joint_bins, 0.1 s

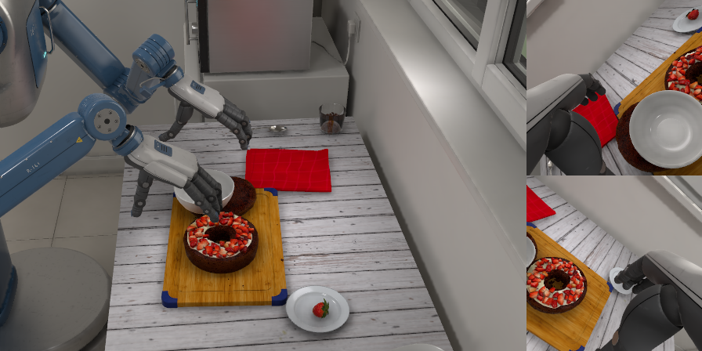R joints -24 63 36 134 61 -80 25, 515 -510 250, 0 0 -100, 100 0 0, 136, tips 21 -15 175, 30 148 177, 6 149 178, -18 150 173, -40 147 146. L joints 35 0 -53 115 4 -110 43, 588 -146 174, 0 2 -100, -97 22 1, 136, tips 21 43 155, 30 -177 156, 6 -177 156, -18 -178 152, -42 -173 124. Torso joints 405. Camera 567 -1673 1145, 10 81 -57, 99 -11 1

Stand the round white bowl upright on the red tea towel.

128 128 128 128 128 128 128 255 128 128 128 128 128 128 128 128 128 128 128 128 128 128 128 137 128 117 121 137 134 138 255 128 128 128 128 128 128 128 128 128 128 128 128 128 128 128 129
